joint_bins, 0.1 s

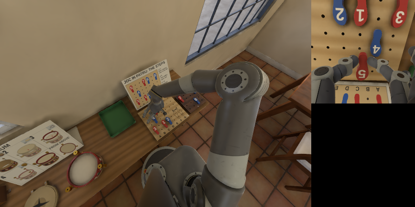R joints -42 50 43 112 -65 47 -77, 167 486 888, -2 -1 -100, -100 -4 2, 17, tips 0 -22 176, 30 100 173, 0 18 178, -30 101 173. Torso joints 836. Base. Head 56 62. Camera -24 210 1686, 26 38 -89, 83 -56 0

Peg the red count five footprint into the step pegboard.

119 130 128 126 128 129 135 4 128 128 128 128 128 128 128 128 128 128 128 128 128 128 128 128 128 128
